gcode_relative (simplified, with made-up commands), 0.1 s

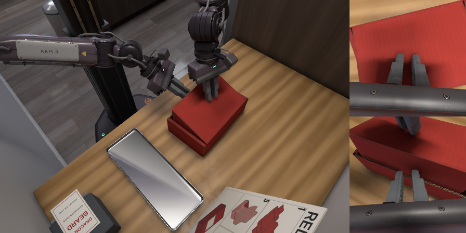R 424 43 899, 66 39 -64, 52 -86 0, 13. L 504 81 926, 29 -7 -96, -24 -97 0, 13. Base. Camera 743 -278 1448, -42 36 -84, 69 72 -4

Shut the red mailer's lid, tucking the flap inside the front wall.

T1 G91 G1 X-3.9 Y-0.3 Z2.7
T2 G91 G1 X0.9 Y0.9 Z-0.6 A0.0 B0.0 C0.7 S13.0
